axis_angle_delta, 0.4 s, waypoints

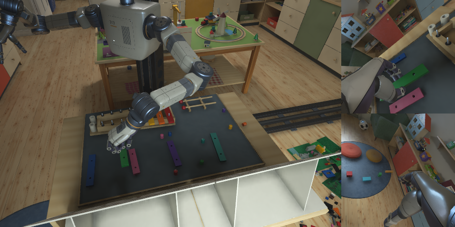R 535 -321 252, 0 0 -100, 100 0 0, 96, tips 15 -12 123, 21 106 124, 4 106 125, -13 107 122, -28 104 102. L 627 354 71, 1 1 -100, -69 72 0, 20, tips 16 -29 124, 23 -64 125, 6 -64 125, -10 -40 60, -21 -39 54. Base. Camera 1007 771 720, -66 -36 -66, -48 88 0

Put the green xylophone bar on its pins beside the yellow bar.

right position: 0.0 0.0 0.0; rotation: -0.87 0.01 -0.49 0.1
left position: -9.5 -3.0 3.4; rotation: -0.37 0.50 -0.78 0.5; gripper: 0.6; thumb: 0.2 -2.7 -1.0; index: -0.2 1.4 -0.5; middle: 0.0 1.4 -0.6; ring: 0.0 -0.1 -0.3; little: 0.0 -0.1 -0.2
base: 0.0 0.0 0.0
